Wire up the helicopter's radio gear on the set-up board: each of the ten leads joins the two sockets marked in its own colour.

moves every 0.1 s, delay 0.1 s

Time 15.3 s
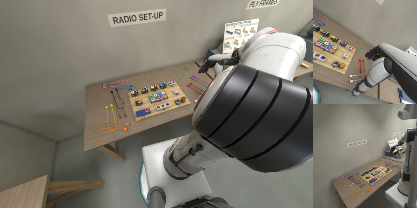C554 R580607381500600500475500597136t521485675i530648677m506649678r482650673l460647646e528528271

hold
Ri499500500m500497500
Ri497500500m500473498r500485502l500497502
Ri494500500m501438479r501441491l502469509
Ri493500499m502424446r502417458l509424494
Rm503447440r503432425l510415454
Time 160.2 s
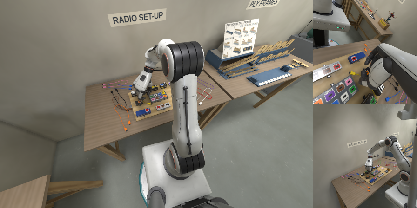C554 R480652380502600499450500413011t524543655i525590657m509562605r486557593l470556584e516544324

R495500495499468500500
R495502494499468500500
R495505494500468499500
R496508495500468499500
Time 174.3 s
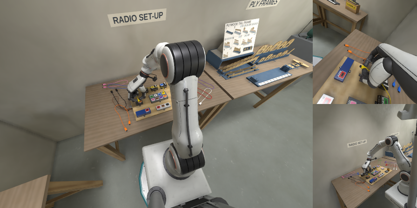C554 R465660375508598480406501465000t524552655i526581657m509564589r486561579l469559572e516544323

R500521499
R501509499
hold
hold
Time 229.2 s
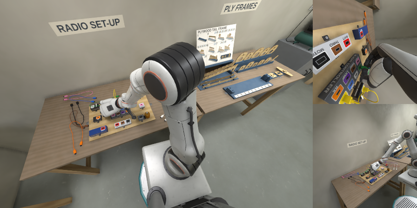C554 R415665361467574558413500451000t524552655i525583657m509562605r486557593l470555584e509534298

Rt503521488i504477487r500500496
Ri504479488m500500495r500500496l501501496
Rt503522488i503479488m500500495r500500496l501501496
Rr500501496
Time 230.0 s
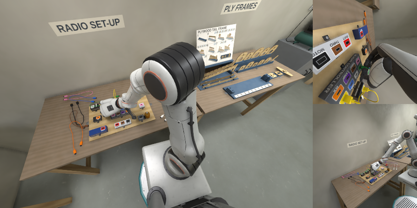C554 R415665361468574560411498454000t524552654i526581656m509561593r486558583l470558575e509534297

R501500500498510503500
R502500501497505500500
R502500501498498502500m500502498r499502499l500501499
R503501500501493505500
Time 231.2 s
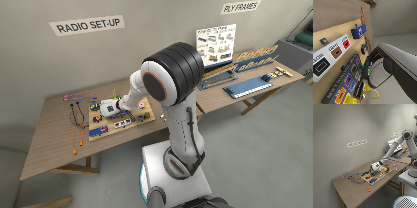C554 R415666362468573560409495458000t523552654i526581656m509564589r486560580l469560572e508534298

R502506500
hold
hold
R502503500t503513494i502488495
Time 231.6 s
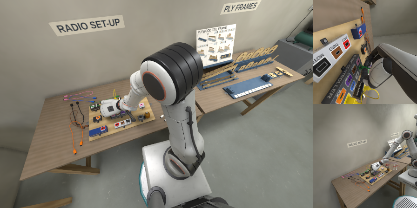C554 R415666362467573560410495457000t523552654i526581656m509564589r486560580l469560572e508534298

R502502499t500501500i500498500
R501501499t500499500i500501500
R501500500t500498500i500501500
R501499501500499498500
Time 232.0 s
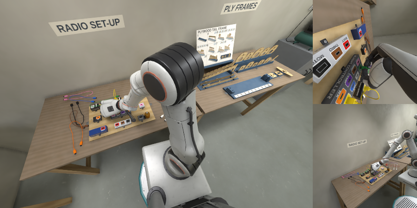C554 R415666361468573560410496457002t522550654i526583656m509564589r486560580l469560572e509534298

R500498502501498495500
R500498502
Ri500500499
R501498501
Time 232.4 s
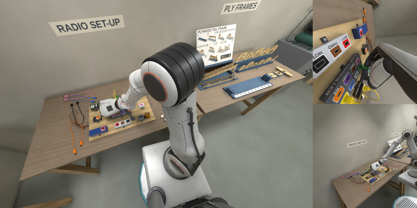C554 R415666362470574560410500455003t523550654i526583656m509564589r486560580l469560572e509534297

Rt500501499
hold
Rr501500500l499500500
Rt502503499i500498499m500498516r500497513l501496512
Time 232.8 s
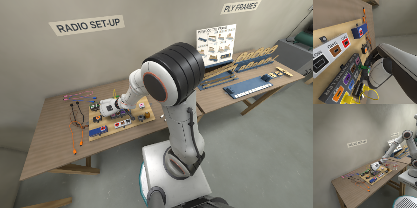C554 R415666362470574560410500455003t523550654i526583656m509564589r486560580l468560572e509534297

Rt503512495i502490495m500498513r500497510l502496509
Rt504520491i504482491m500500505r499500504l502499503
R501499500t503521490i504480489m500500495r500500496
Rr500501496l501501497
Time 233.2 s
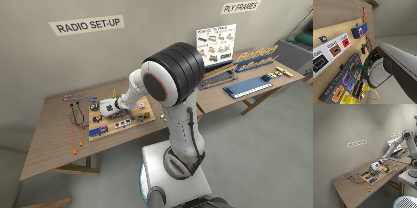C554 R415665362470574560410500455000t524553653i528582655m509562598r486558587l470557579e509534297

R502500500t503520490m500500496r500501496l501501497
Rm500500496r500501496l500501497
Ri503480489m500500496r500501496l500501497
Rm500501496r500501496l500501497
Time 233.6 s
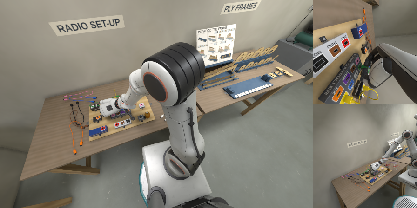C554 R415665362470574560410500455000t523553653i527582655m509562593r486559583l470558576e509534297

Rt504519490i503482490m500501497l500501497
R501500499502504503500t504515493i503485493m500501497r499502498
R502501498504507505500t504514493i503486493m500502498r499502498
R502501498504509506500t504515493i503485493m500501499
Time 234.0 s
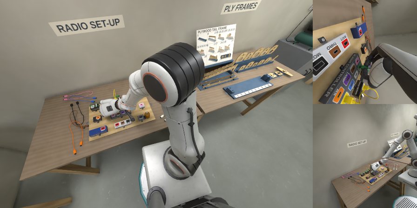C554 R415665362471571564408498460000t523553653i526582655m509564589r486561580l469559572e508534296

R502501498504509506500t504517491i503483491
R502501498504508504500t504520490i503481490
R502501499503507502500t505521489i504480489
R501501500500506500500
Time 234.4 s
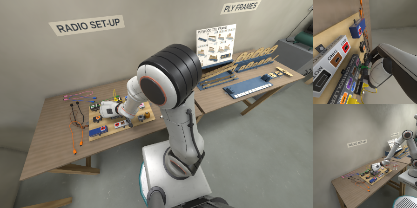C554 R415665362474567570405493471000t523553653i527582655m509564589r485561579l469559572e507534295

R501501500498504499500
R502502500500499502500
R503502500502494504500
R502502500503493501500
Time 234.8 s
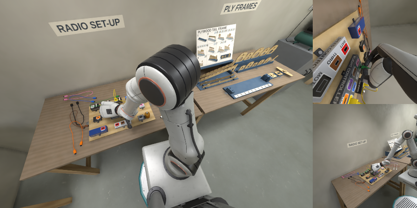C554 R416665362474567570404492472000t522553653i526582655m509564589r485561579l469559572e507534295

R501503499503494498500
R501503500502499497500
R501503500500504497500
R501504500498504499500
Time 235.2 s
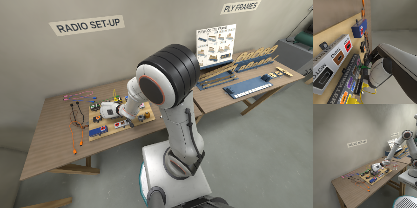C554 R415665362472565571406495468000t522553653i526582655m509564589r485561579l469559572e506534296

R502504500498503501500
R502505501499501501500
R502505500500499500500
hold
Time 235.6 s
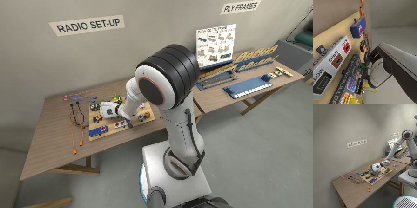C554 R415666362474566570405494470000t522553653i526582655m509564589r485561579l469559572e506534296

R502505500
hold
hold
R503504500
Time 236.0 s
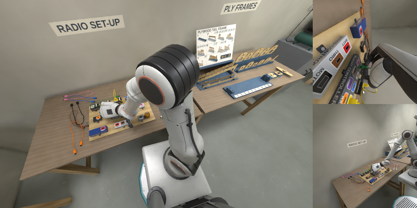C554 R415666362474566570405494470000t522553653i526582655m509564589r485561579l469559572e506534296

R504503499
R504503499500502500500
R504503498
R504503499500498500500
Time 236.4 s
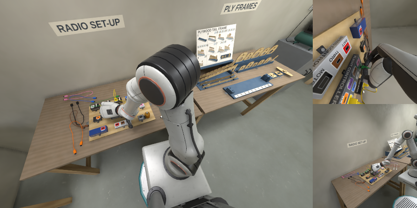C554 R416665362475566571404494472000t522553653i526582655m509564589r485561579l469559572e507534295

R504504500500494500500
R503504500499500499500
R502505499499507499500
R503506499500503500500
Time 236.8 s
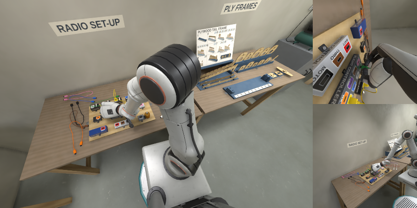C554 R416665362475566571404493472000t522553653i526582655m509564589r485561579l469559572e506534295

R504506500500496500500
R504507500500497499500
R504508500500502499500
R504508499499502499500
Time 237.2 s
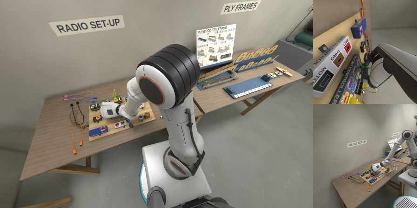C554 R416666362473566570405493470000t522554653i526582655m509564589r485561579l469559572e506534296

R504508499499499499500t507520491i504480489
hold
hold
hold
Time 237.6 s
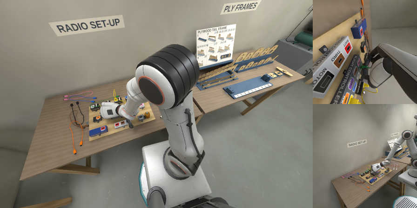C554 R416666362473566570405493470000t522554653i527582656m509564589r485561579l469559572e506534296

R504507500500502499500
R504507500500503499500
R504507501500499500500
R505508501500495500500
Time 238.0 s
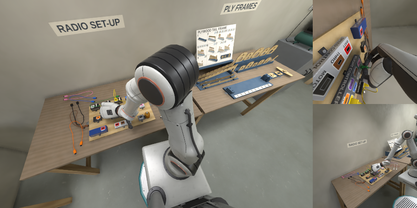C554 R416666362473566570405493470000t522554653i527582656m509564589r485561579l469559572e506534296

R505509501499499499500
R504509501498505499500t505520489
R504509500499502499500
R505509501500497499500
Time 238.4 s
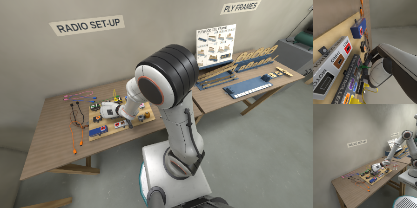C554 R416666362474567570405493471000t522554653i527583656m509564589r485561579l469559572e506534296

R505510501500498499500
R504508501500501499500
hold
hold
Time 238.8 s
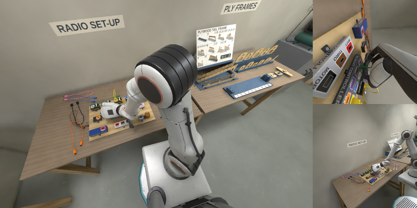C554 R416667362473567570405493470000t522554653i527583656m509564589r485561579l469559572e506535297

hold
R505507500
R505508500
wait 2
R504506500
R504504500
hold
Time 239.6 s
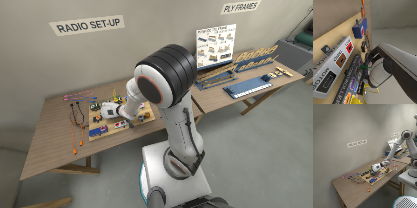C554 R416667362473567569405493470000t522554653i527583656m509564589r485561579l469559572e506535297

R504504500
hold
hold
R503501500t504516493i502482491
R501499500t504511495i501486494r500501499
